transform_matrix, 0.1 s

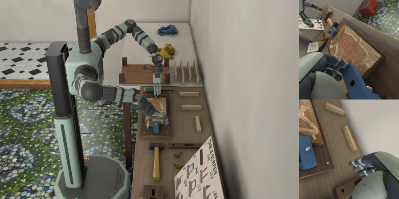R 443 -270 131, 0 1 -100, 87 50 0, 81, tips 13 -10 103, 18 89 104, 3 90 105, -11 90 102. L 442 162 73, 3 -7 -100, -1 100 -7, 72, tips 13 2 104, 18 -82 105, 4 -83 106, -10 -78 102. Base. Camera 431 -1702 1217, -1 84 -54, 100 2 0
right matrix: -0.499 0.867 -0.001 0.443 0.867 0.499 0.006 -0.270 0.006 0.002 -1.000 0.131; gripper: 0.081; thumb: 0.013 -0.010 0.103; index: 0.018 0.089 0.104; middle: 0.003 0.090 0.105; ring: -0.011 0.090 0.102
left matrix: -0.999 -0.011 0.035 0.442 -0.014 0.998 -0.069 0.162 -0.034 -0.069 -0.997 0.073; gripper: 0.072; thumb: 0.013 0.002 0.104; index: 0.018 -0.082 0.105; middle: 0.004 -0.083 0.106; ring: -0.010 -0.078 0.102
base: 0.000 0.000 0.000

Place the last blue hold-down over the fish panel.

right index: 0.018 0.090 0.104; middle: 0.003 0.089 0.105; ring: -0.010 0.090 0.102
left matrix: -0.999 -0.015 0.034 0.442 -0.017 0.998 -0.063 0.161 -0.033 -0.064 -0.997 0.063; gripper: 0.057; thumb: 0.015 -0.027 0.103; index: 0.016 -0.060 0.106; middle: 0.004 -0.075 0.106
